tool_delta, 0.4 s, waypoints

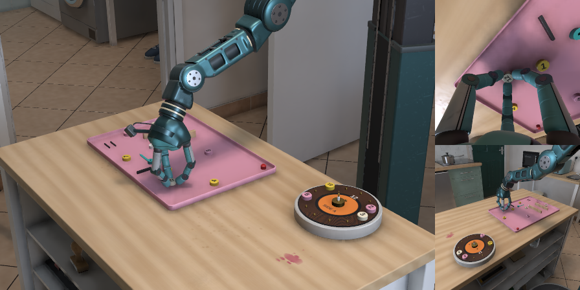R -124 837 1497, 0 100 0, 62 0 78, 18, tips 0 -17 152, 16 9 152, -15 8 152. Base. Camera 860, -1 45 89, 100 2 0

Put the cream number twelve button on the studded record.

R435532455500500463485t500502500i496498499m502499499 B500500500
